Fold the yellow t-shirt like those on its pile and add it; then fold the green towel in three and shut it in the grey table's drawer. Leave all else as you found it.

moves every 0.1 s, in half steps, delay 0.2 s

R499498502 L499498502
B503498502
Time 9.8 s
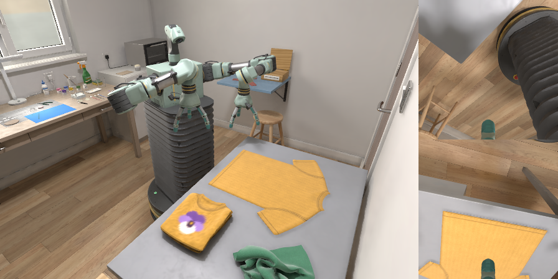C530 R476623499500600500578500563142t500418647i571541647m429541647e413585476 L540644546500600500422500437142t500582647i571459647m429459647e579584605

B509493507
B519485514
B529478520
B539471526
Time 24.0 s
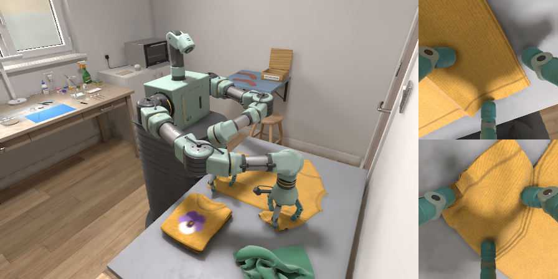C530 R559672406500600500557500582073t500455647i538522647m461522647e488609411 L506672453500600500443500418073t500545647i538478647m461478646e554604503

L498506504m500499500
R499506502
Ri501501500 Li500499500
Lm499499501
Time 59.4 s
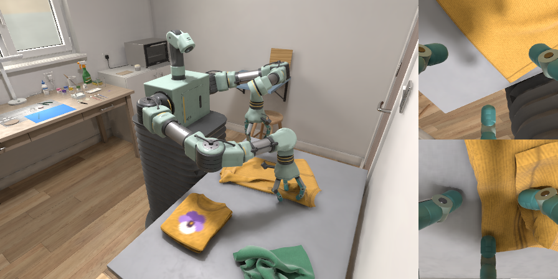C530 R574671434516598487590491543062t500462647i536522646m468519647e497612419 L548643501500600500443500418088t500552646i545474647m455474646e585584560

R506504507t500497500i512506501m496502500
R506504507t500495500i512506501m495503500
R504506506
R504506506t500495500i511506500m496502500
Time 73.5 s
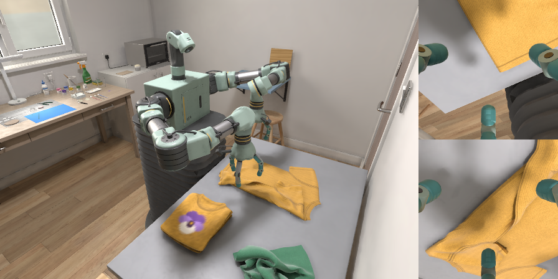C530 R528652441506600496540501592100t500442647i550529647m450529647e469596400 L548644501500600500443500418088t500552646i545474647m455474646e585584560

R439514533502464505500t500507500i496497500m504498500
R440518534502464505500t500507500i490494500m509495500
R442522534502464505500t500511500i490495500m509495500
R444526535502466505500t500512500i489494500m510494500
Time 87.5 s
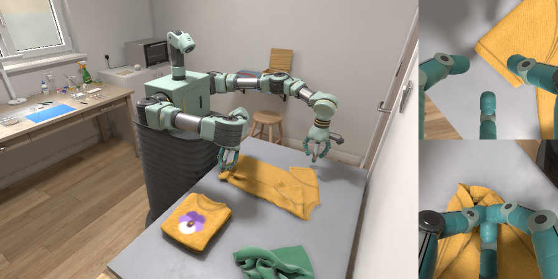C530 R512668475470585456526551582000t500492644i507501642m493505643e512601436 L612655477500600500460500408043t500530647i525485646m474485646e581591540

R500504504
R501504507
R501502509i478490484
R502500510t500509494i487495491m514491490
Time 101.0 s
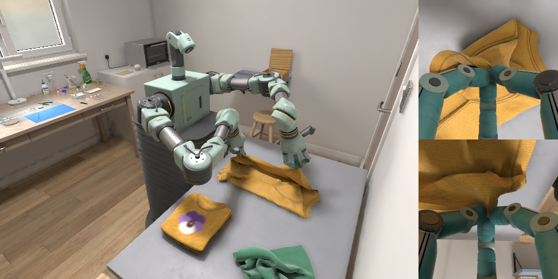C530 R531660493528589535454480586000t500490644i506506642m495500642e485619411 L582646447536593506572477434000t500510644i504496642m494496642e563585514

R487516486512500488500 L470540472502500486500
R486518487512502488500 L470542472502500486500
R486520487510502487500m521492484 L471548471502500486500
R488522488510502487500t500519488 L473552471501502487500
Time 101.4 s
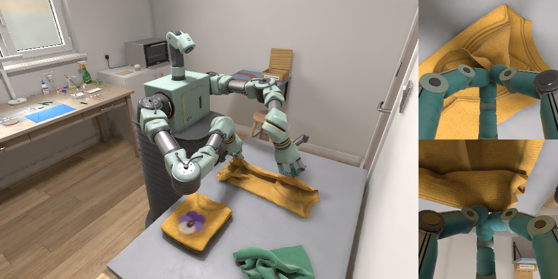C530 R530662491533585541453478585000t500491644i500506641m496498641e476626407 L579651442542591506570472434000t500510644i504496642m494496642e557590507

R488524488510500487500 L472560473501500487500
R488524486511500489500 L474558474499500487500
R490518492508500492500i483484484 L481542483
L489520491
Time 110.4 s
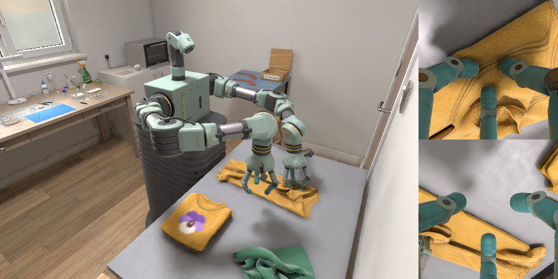C530 R538644414500600500417500556050t500467646i528517646m471517646e468585401 L584671447510597477581479446028t500523647i518490645m480489646e576612531

L495500470509498495500t500526500i544474496m465479495
L495502470506498496500t500525500i548471491m463478492
L496502472t500526500i547472487m479488499
L497502471501500498500t500519500i539476484m491496503
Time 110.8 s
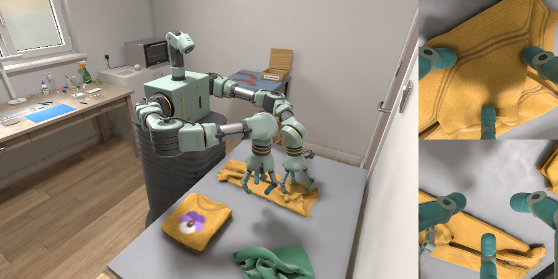C530 R538644413500600500417500556050t500467646i528517646m471517646e468585401 L584670442513597482581479445090t500551647i544475645m450471645e572610524

L497498471501500498500i521487489m501501505
L493494469t500505499i504497497m503502503
L495492472i484509513
L495492481i477513516
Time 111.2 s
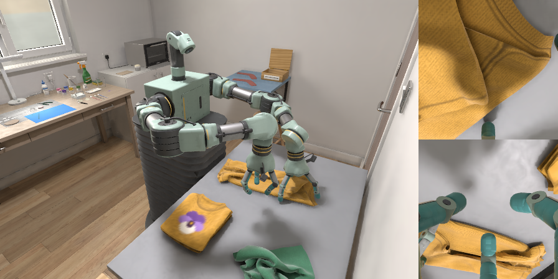C530 R538644413500600500417500556050t500467646i528517646m471517646e468585401 L583671437514598485581480445142t500578647i596445629m428459645e567609517

L499492491i479513513
L500482500i483510508
L500470504i486508506
L500460506i489506504
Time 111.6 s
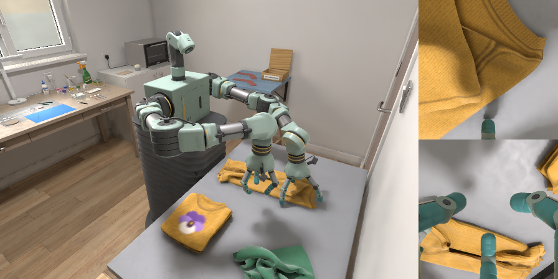C530 R538644413501600500417500556050t500467646i528517646m471517646e468585401 L583670433515598485581480445142t500580646i578455642m430460646e563608511

L501456507i495502502
L501458509i502499499
L502462510t500496500i499500498m505502500
L508466516t500495500m505503500
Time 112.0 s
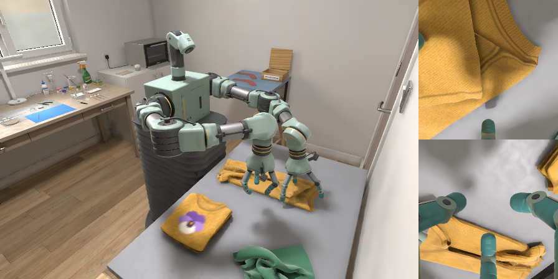C530 R538644413500600500417500556050t500467646i528517646m471517646e468585401 L583665433515598485581479445140t500580646i565463648m430460646e563605512

L517470522498500504500t500491500i494503499m508504500
L527472533498500506500t500489500i490506500m511506500
L538476544497500507500t500490500i489507500m511506500
L548476555t500493500i489507500m510506500
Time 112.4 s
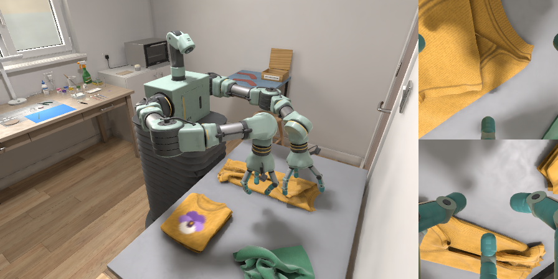C530 R538644413500600500417500556050t500467646i528517646m471517646e468585401 L584660434515598485581479445133t500575646i563463646m435462646e565601514

L560478564496500505500t500495500i489506500m511507500
L567480572496502505500t500495500i489506500m511507500
L569484574495500507500t500493500i490506500m511506500
L548490555t500492500i496503500m505503500
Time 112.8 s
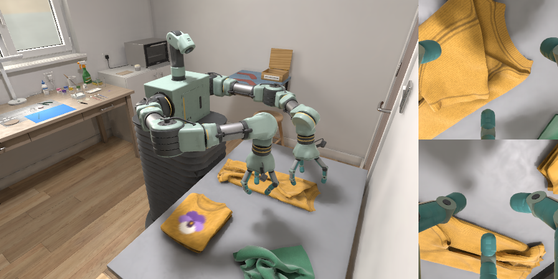C530 R538644413500600500417500556050t500467646i528517646m471517646e468585401 L591656441512598483581481445105t500563647i551471646m448470646e571599522

L524494530499500502500t500491500i496502500m504503500
Lt500491500i498501500
Lt500501500i499500500m501501500
Lt500495500i490506499m510506499
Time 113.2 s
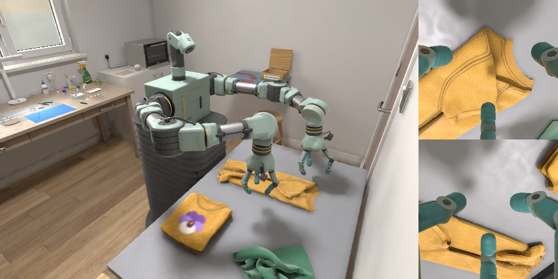C530 R538644414500600500417500556050t500467646i528517646m471517646e468585401 L601654452508598481582482445082t500553647i541477646m459476646e577599532

R506500502 Li497502500m503501500
R542508504499500497500t500504499i496497499m504497499 L505500504t500495500
R584518507499498493500t500501500i499499500m501499500 L509502504500498500500t500495500i500500501m500500501
R611526510498498488500t500503499i497498499m503498499 L513506501t500495500
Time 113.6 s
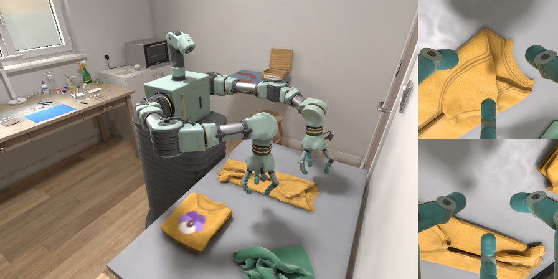C530 R538644413500600500417500556050t500467646i528517646m471517646e468585401 L601654452509598481582482445069t500547647i535480646m465480646e577599531

R618528508496498488500t500499501i501500501m499501501 L513508501498496499500t500495500i497502500m503502500
R612528508496498488500t500502500i497498500m503498500 L511508500t500498500i499501500m501501500
R605526507496498488500t500499501i501501501m499501501 L510506502t500494499i492505498m508505498
R598528509497498486500t500500501i501500500m500500501 L510508502498498499500t500496500i497502500m503502500
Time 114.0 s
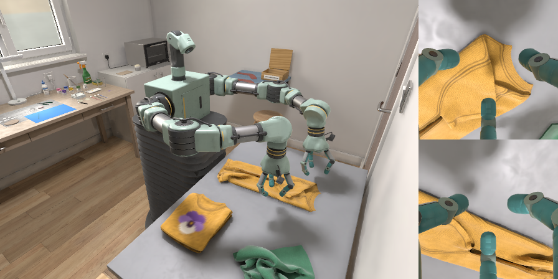C530 R554648414505600500417504556045t500469646i526515646m474515646e481589407 L603655452509598481582482446065t500542647i535480647m465480647e577599531

R590526507495498485500t500501500i499500500m501500500 L508510501498498499500t500495499i494503499m506503499
R579528507495496485500t500501500i500500501m500499500 L506512500t500488497i486508495m515508495
R571526506496496488500t500502499i499500500m501499499 L504512500498496499500t500496500i497501500m503501500
R558526507496498488500t500501500m500499500 L504512502t500500501i502499501m498499501
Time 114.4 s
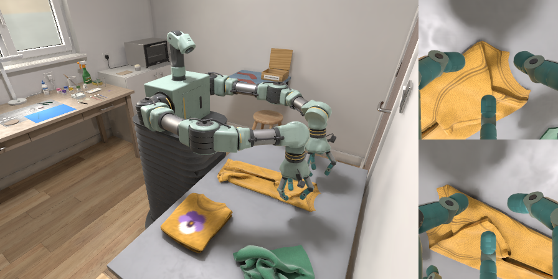C530 R572653415512599498417511554045t500469647i526515646m474515647e494594416 L606657452510598481583481447054t500537646i530483646m470483646e576601530

R549524508496498488500i498499500m501500500 L502514501t500499501i499501501m501501501
R534526508497498486500i500499500 L501514503499498497500t500499501i500500501m500500501
R523524507496498488500 L499514502499498497500t500497499i496502499m504502499
R512526507498498490500 L497516501t500490497i488507496m512507496
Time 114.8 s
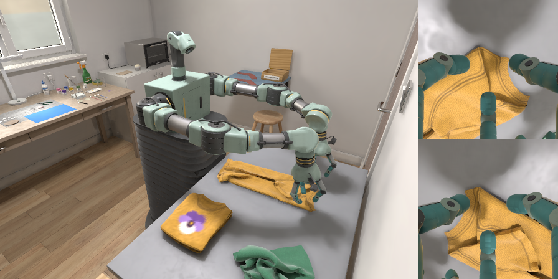C530 R584658416519598497417518553043t500471647i525515647m474514646e502598423 L607660451510597480584481449044t500532646i525486646m475485646e576603530

R506524507 L497518501t500498500i499501500m502501500
R501524507 L496522500t500495499i495503499m505503499
R501526507 L496524500t500505502i508495503m492495503
R501524507 L496524500m493496502
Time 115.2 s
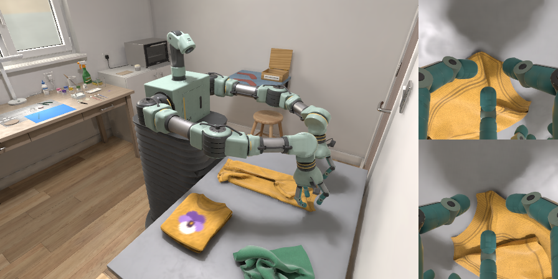C530 R588663417524597496417523551042t500471647i525514647m475515646e502602423 L607663451511597480584480450027t500524645i517490644m483490644e576605530

R500522506 L496524500
R498520506 L497524501
R497520503 L497522501
R497518503 L497518501
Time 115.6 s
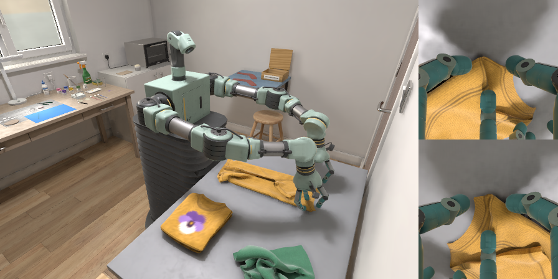C530 R588668418525597496417523551042t500471647i525514647m475515646e503605424 L607667451511597480584480450040t500529646i524486646m476486646e576607530

R497514501 L497516503
R497512501 L497512503
R497510501 L497510503
Ri500501500 L497508501
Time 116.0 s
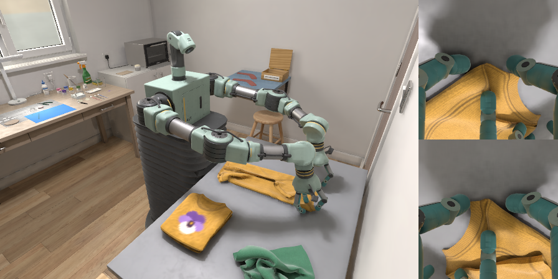C530 R588671418525597496417523551042t500471647i525514647m475514646e503607424 L607671451511597480584480450042t500529646i525485647m475486646e575610529

hold
Ri501502501
hold
Ri502503502 Li502498502
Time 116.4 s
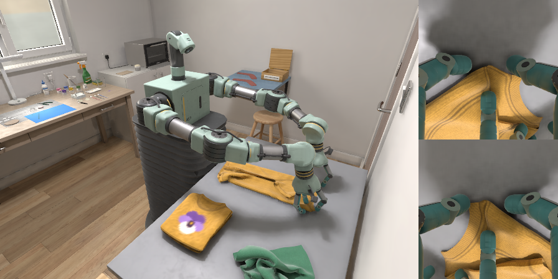C530 R588672418525597496417523551041t500471647i524513645m475514646e503608425 L607672451512597480584480450041t500529646i524487645m475486646e575610529

R498508504
R497508507 L494506500
R498510510503500499500t500504500i499501502m503499500 L490508498t500496500i499500502m503502500
R497510512t500504499i497500500m504498499 L488508497t500497499i498501500m504502499
R498510514t500509497i489496497m511494496 L486510496t500491497i489505497m512506496
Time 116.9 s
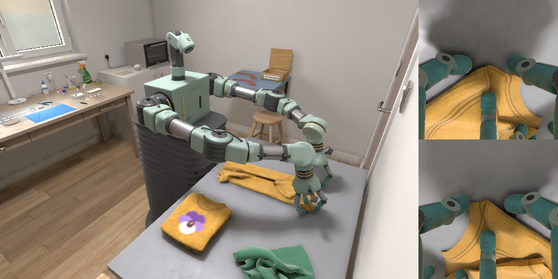C530 R588672418525597495417523551041t500471647i525513646m475514646e503608425 L606672451512597480584480450041t500529646i525487646m475486646e575610529

R498510514503500497500t500516493i479491491m520489490 L486510496t500484493i479509491m520511490
R497508512503500497500t500517493i480491491m521489490 L488506497t500483493i479510490m521512489
R494502508t500517492i481489488m520489488 L489500500t500484492i480510488m520511488
R494498508t500514494i482490489m518491490 Lt500487494i483509489m517509489
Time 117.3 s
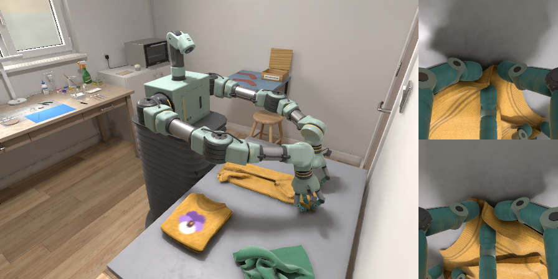C530 R588673420525597497418523552011t500485642i511506641m489506640e503608425 L605674450511597480584480450010t500515642i511495641m489494640e575611529

R494496508503500499500t500512494m517493490 L490496502t500488495i483508490m517508490
R497498507t500512494i481490488 L493498501
R498498506503500497500t500513493i480489487m517495490 Lt500486493i481509488m519509488
Rt500514492i479489486m518494489 Lt500485492i480509487m520510487
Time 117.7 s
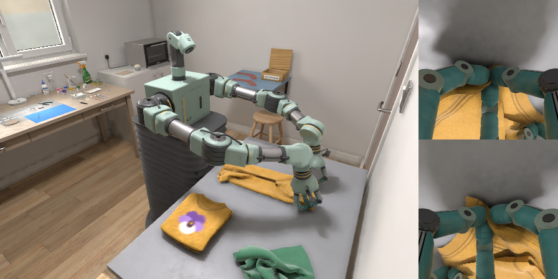C530 R588674421526597498418523552001t500491641i509505641m494499639e502609423 L604674450511597480584480450002t500510641i508497640m492497640e575611529

Rt500515492i478488486 Lt500484492m521510487
R497498503t500516491i478488485m519494487 Lt500484491i479510486m521510486
Rm520493487 Li478511485m522511485
Rt500516490i477487484 Lt500483490i478511484m522511484
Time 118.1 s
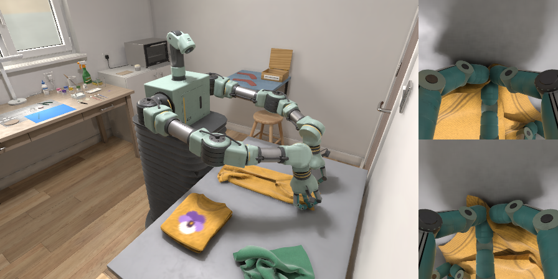C530 R588674421527596499418523552001t500491642i509505642m494499640e501609423 L603674450511597480584480450002t500510643i508497641m492497641e575611529

Rt500517490
Ri477487483m521493485
Lm523512483
Rt500517489i476487483 Li477511483
Rm521492485
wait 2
R496490505 L494492504
R493482506 L491482505
R491472507t500518489 L491472507t500482489e501498503
R489468506i476486482 L492466508e501496503
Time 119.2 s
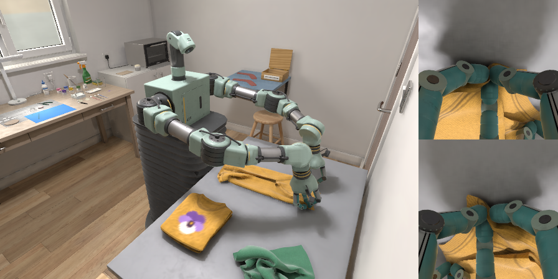C530 R588673422527596500418523552001t500491643i509505643m493499641e501609423 L603673450511597480584480450001t500509643i508497642m492497642e575611529

R489466506 L490466509e502490505
R489468506m522492484 L490468509i477512483
R490468504 L491468507
R490468504 L492470508
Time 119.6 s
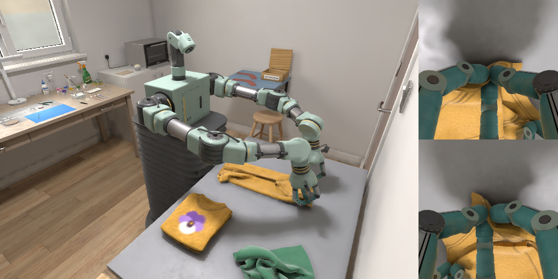C530 R586668423527596499418524552001t500491644i509505643m493499641e500606421 L602668451511597480584480450001t500509643i508497642m492497642e576610531

L493478506
R496488505
hold
hold
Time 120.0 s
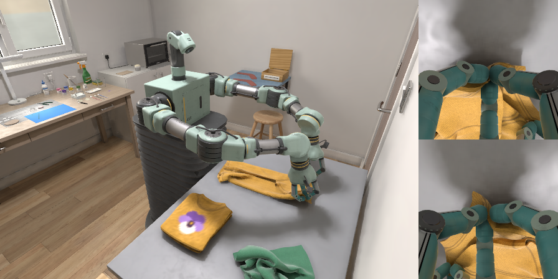C530 R585664423527596499418524552001t500491644i509505643m493499641e498603419 L601664452511597480584480450001t500509643i508497643m492497642e577606533

R497496501
L497496501
hold
hold
R496496500
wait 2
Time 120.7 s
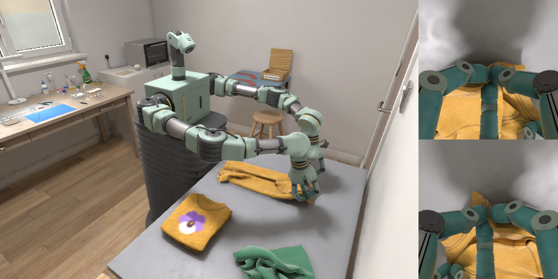C530 R585664423527596499418523552001t500491644i509505643m493499641e498603419 L601664451511597480584480450001t500509643i508497643m492497642e577606532

hold
R489486506497500497500 L491488507495500496500
R482476512494500493500 L482478512492500492500
R474466515491500490500 L476468516492498488500
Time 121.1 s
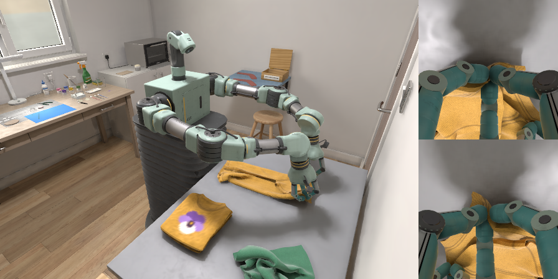C530 R585664423527596499418523552001t500491644i509505643m493499641e498603419 L601664451511597480584480450001t500509643i508497643m492497642e577606532

R471466516492500488500 L473464517492498488500
R471466516492502488500 L473466517492498488500
R474468515492502488500 L473468517492500488500
R474466515492502488500 L474468515492500488500
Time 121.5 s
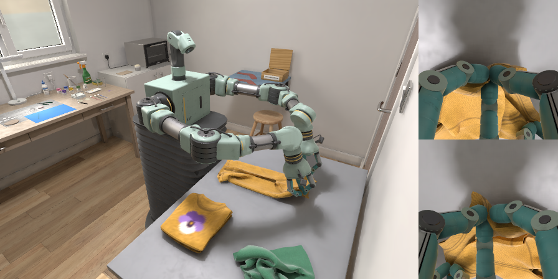C530 R581659425533594495420531551001t500491644i509505643m493499641e493601415 L597659454518595475583472451001t500509643i508497643m492497642e580605538

R474468515494500489500 L475466518492500488500
R473468517493500491500 L473466517491500490500
R474468515491500490500 L473466517490500487500
R473466517491500490500 L474468515490500487500
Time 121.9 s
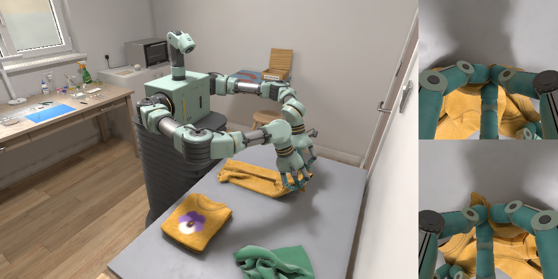C530 R577654427539591491423539550001t500491644i509505643m493499641e488598410 L593654456525592471581464453001t500509643i508497643m492497642e582603543

R474468515492502488500 L476468516492498488500
R474468515492502488500 L474468515492498488500
R475468513492502488500 L474470515492498488500
R483476510 L482478512
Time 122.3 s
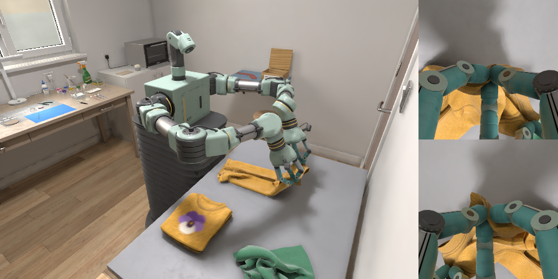C530 R574649429544589487425545549001t500491644i509505643m493499641e483595408 L590649458531589466578456455001t500509643i508497643m492497642e584600547

R491486507 L491486507497500497500
hold
hold
hold
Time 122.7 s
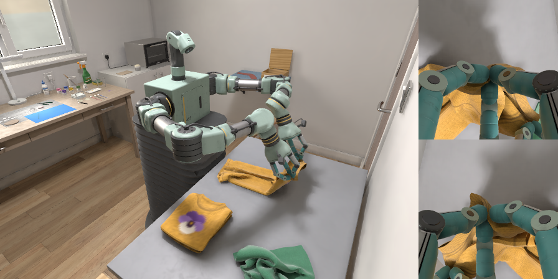C530 R571645431549585483428551548001t500491644i509505643m493499641e480593406 L587645460536586463576450458001t500509643i508497643m492497642e584598549

hold
hold
hold
R498498504 L497496501
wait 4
B496500500
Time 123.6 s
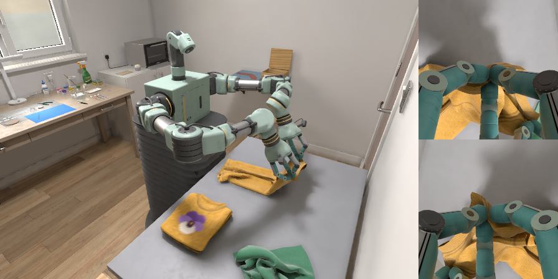C530 R571645431549586483428550548001t500491644i509505643m493499641e481593406 L587645460535586463576451458001t500509643i508497643m492497642e584598549

L497498501 B485499500
B470497500
B456496500
B445496500
B438495500
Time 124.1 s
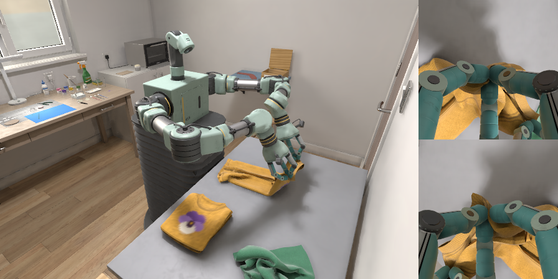C530 R567646433548586483428550548001t500491644i509505643m493499641e476593409 L583646462535586464576451457001t500509643i508497643m492497642e579598552

B436495500
B439495500
B445495500
B455496500
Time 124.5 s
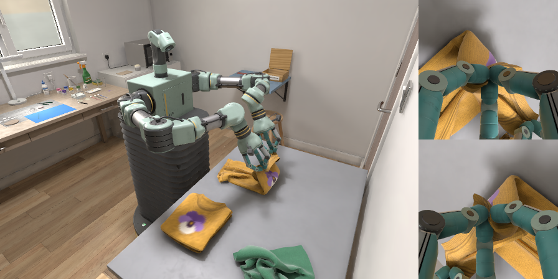C530 R548645444549585483428551547001t500491644i509505643m493499641e455593421 L564645473536586463576450458001t500509643i508497643m492497642e559598564

B468497500
B483499500
hold
hold
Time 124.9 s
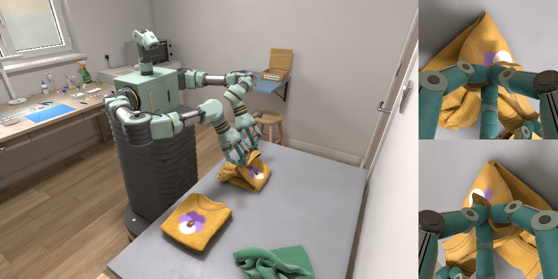C530 R528645455549585483428551548001t500491644i509505643m493499641e439594430 L544645484536586463576450458001t500509643i508497643m492497642e542598573

hold
hold
hold
hold
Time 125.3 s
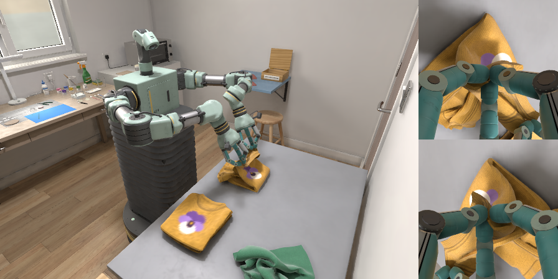C530 R529646455548586483428550548001t500491644i509505643m493499641e438594431 L545646484535586464576451457001t500509643i508497643m492497642e541598573

hold
hold
hold
hold
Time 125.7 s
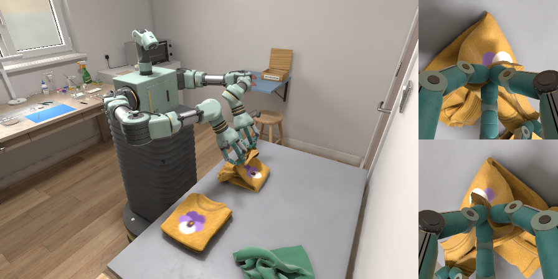C530 R528645456549586483428551548001t500491644i509505643m493499641e438593431 L544645484536586463576451458001t500509643i508497643m492497642e541598574

L497496503
hold
R497500503 L497500503
R491510505499500497500 L491512505496500498500
